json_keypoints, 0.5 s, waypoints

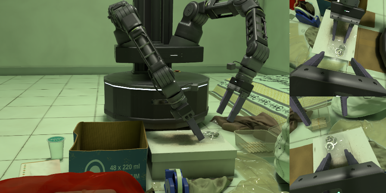R 601 68 118, 1 53 -85, 100 -1 0, 52. L 596 175 191, 0 -42 -91, -100 1 0, 102. Camera 1707 -281 511, -97 12 -21, 12 99 1
{"right": {"points": [600.4, 4.3, 219.5, 565.4, 68.2, 117.5, 637.3, 67.3, 117.6]}, "left": {"points": [595.5, 225.3, 300.3, 534.8, 175.1, 191.3, 656.3, 174.4, 191.7]}}

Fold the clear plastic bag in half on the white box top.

{"right": {"points": [600.2, 4.3, 218.8, 565.4, 68.2, 116.9, 637.3, 67.2, 117.0]}, "left": {"points": [597.4, 224.3, 299.8, 536.2, 173.9, 191.2, 657.7, 173.0, 191.0]}}
